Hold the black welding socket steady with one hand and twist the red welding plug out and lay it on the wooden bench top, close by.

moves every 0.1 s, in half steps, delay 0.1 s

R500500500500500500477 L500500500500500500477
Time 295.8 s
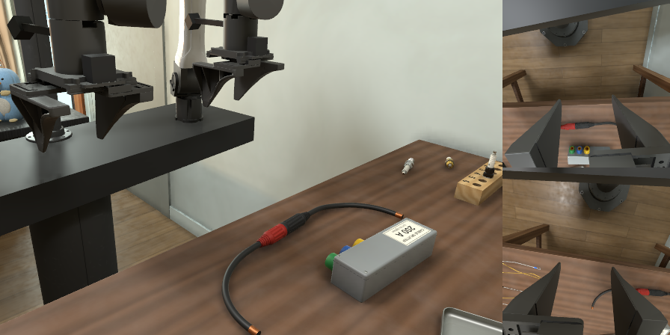C523 R440552380500600500562500579075 L483552441500600500562500578075

R508504501500492497500 L506504495497508500500
R524510501500482490500 L513510487490520500500
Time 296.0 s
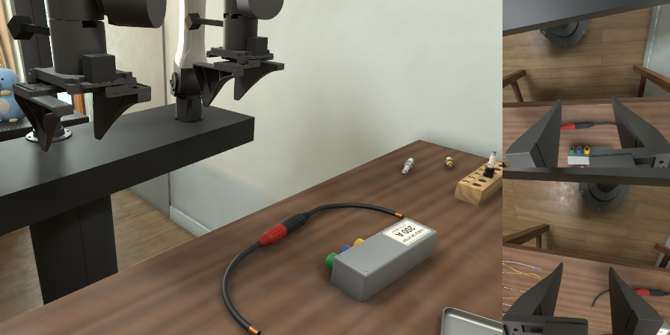C523 R440552381501600500560500580052 L484552441500600500563500578075

R541518503502470483500 L523516477483534498500
R556524507503460478500 L531522471478542497500
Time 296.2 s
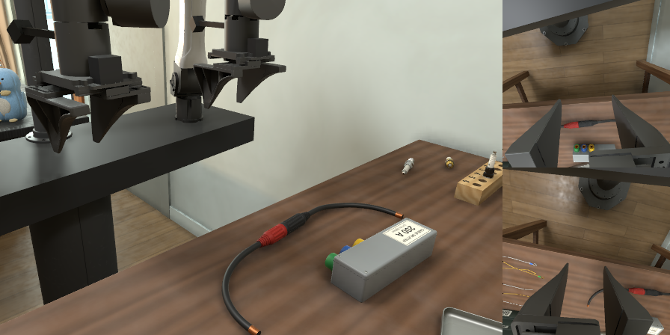C523 R442553381504600500556498583052 L485553440500600496568503573069

R569528510503452475500 L539526462473552498500
R579532509503444472500 L545532457470558498500
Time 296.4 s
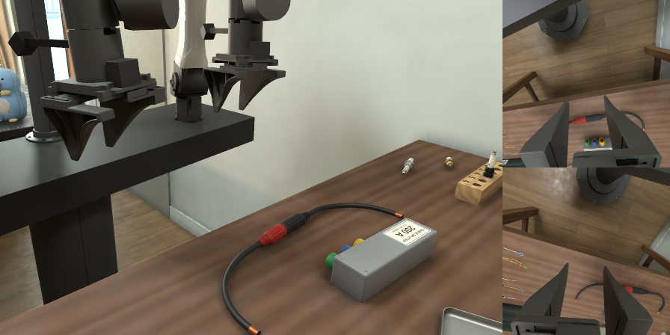C523 R450556381514599503540492591052 L489556436499599486581509559052

R585534512504440469500 L551534452468564498500
R592538514504436466500 L554538449466568496500
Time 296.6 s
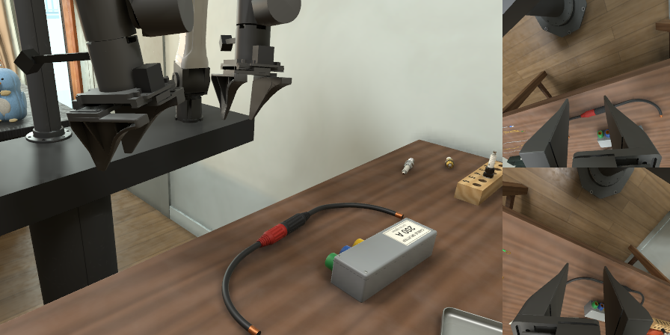C523 R457559382522597507521488597052 L493559432496597477591513540052

R598540517503434465500 L556540445463572496500
R598542517503434465500 L556544445463570496500
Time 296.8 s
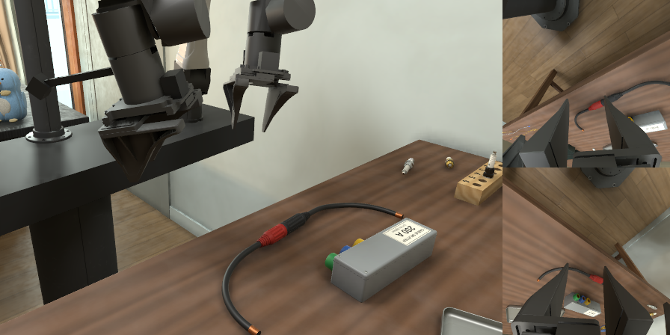C523 R464562383529595512504486599052 L497562428493595470596515523052

R599544516503434465500 L558546444465570497500
R601544515504436466500 L558546444465568497500
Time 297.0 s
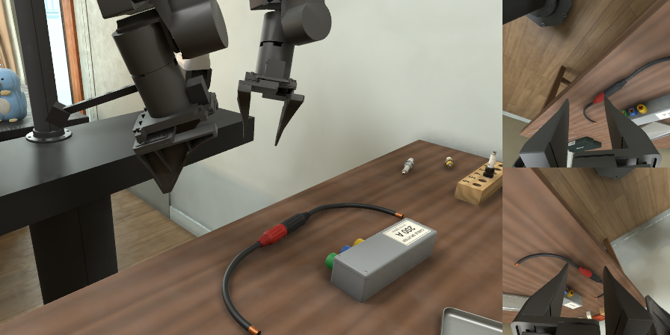C523 R473566385536591520482486597052 L503566423486591461599515499052

R599542516504438469500 L558544444466566496500
R598540517504442469500 L556542448468562498500
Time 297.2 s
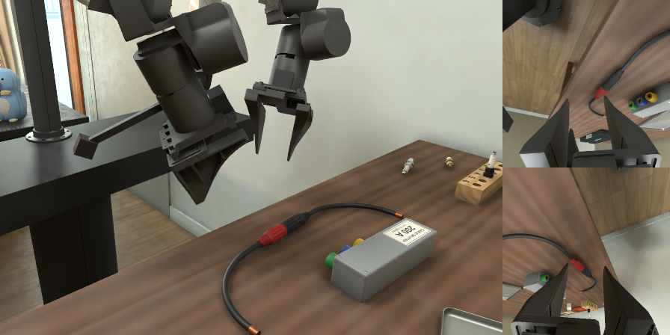C523 R483570386541587528461488591052 L508570418477587455596513476052

R589536516503448472500 L553538454472556497500
R580532514503456478500 L545534460476548499500
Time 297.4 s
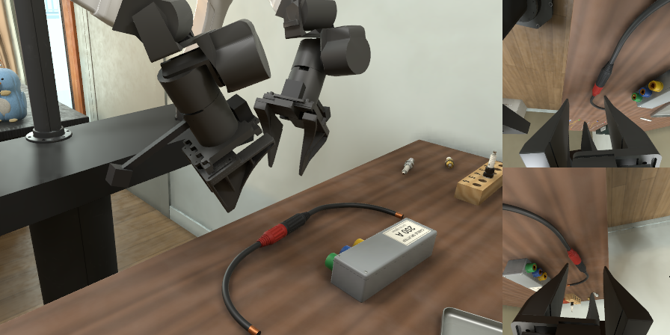C523 R494574388544581539441493580052 L514574412467581452588507452052

R566526509501464482500 L537528466480538498500
R551522506502472486500 L527520473484530500500
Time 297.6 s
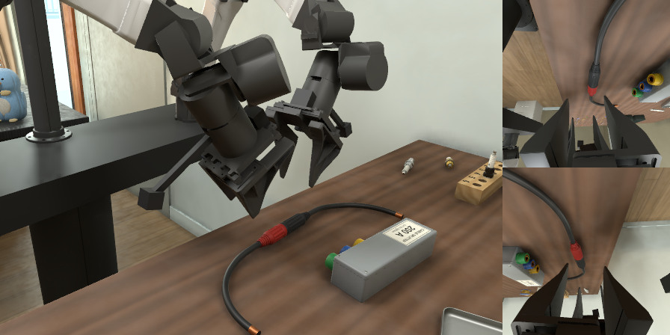C523 R499576389543579543433496574052 L517577409462579451582504443052

R531514504503480490500 L518512484490520500500
R515508503 L508506491
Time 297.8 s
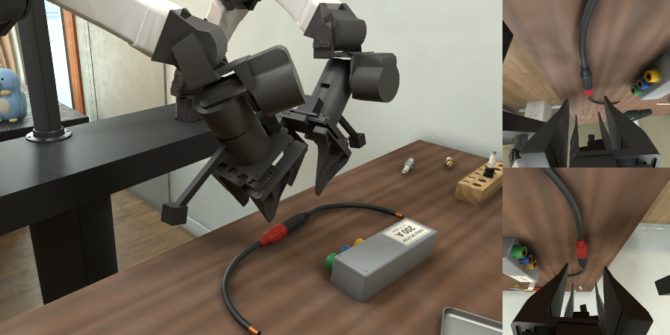C523 R503578389543577547427499568052 L520578407459577451577501436052

hold
hold
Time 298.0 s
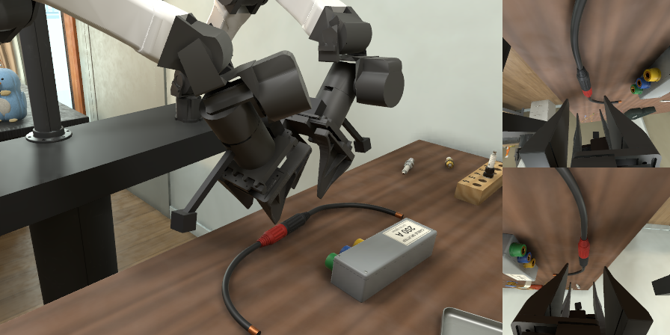C523 R504578389543576549425500566052 L520579406457576451575500434052

R501504502500500500494 L499504498498500501494
R508514507505498496500 L493516495495498504500
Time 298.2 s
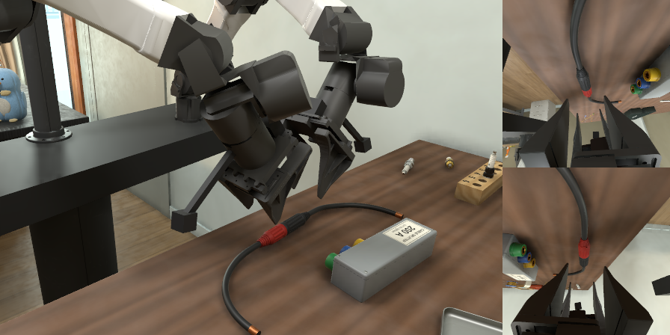C523 R505579389543576549425500566046 L520579406457576451575500434048

R516526510508496494500 L487530490492496506500
R522538518511494491500 L483542488489492509500
